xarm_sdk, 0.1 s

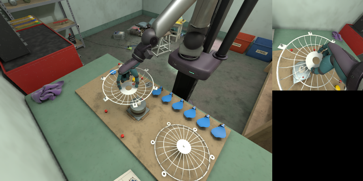R 541 -63 186, 19 24 -95, 79 -61 1, 44, tips 14 7 124, 15 87 125, 6 45 62, -10 42 56, -22 41 51. Base. Camera 795 263 626, -45 -48 -76, -70 71 -3
arm.set_servo_cartesian([541.1, -63.1, 185.7, 179.5, -17.9, 52.5])
arm.set_gripper_position(392)
arm.move_thumb(14.5, 6.6, 124.3)
arm.move_index(14.7, 86.5, 125.4)
arm.move_middle(6.2, 45.2, 62.5)
arm.move_ring(-10.5, 42.4, 56.2)
arm.move_little(-22.0, 41.4, 51.2)
base.move(0.0, 0.0, 0.0)

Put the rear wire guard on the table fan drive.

arm.set_servo_cartesian([536.2, -17.6, 182.5, 179.5, -18.3, 53.0])
arm.set_gripper_position(259)
arm.move_thumb(15.8, 23.0, 123.5)
arm.move_index(15.8, 70.5, 124.7)
arm.move_middle(6.2, 45.2, 62.4)
arm.move_ring(-10.2, 42.3, 56.2)
arm.move_little(-21.3, 40.6, 51.9)
base.move(0.0, -0.2, 0.0)
